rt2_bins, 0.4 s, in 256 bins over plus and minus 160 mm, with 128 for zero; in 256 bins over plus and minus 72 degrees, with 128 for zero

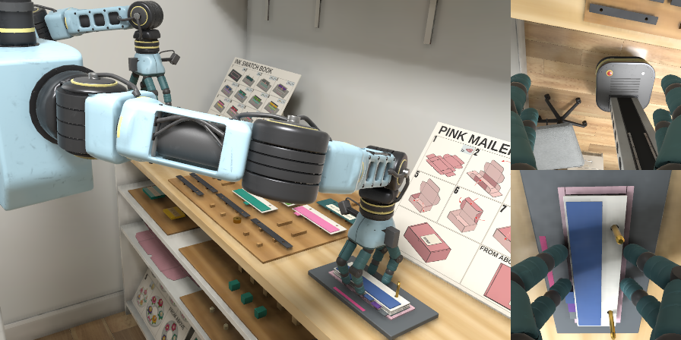R 484 -435 34, -1 0 -100, 99 -17 -1, 48, tips 19 -32 131, 19 32 131, -19 32 131, -19 -32 131. L 416 222 237, 0 0 -100, 0 -100 0, 112, tips 19 66 131, 19 -66 131, -19 -66 131, -19 66 131. Base. Camera -190 -854 538, 63 69 -36, 75 -66 4

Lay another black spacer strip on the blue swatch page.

0 128 143 178 128 128 128 133 128 127 128 128 128 128 128 129 128 128 128 128 128 128 128 128 128 128 0 128 128 128 128 128 128 128 128 128 128 128 128 128 128 128
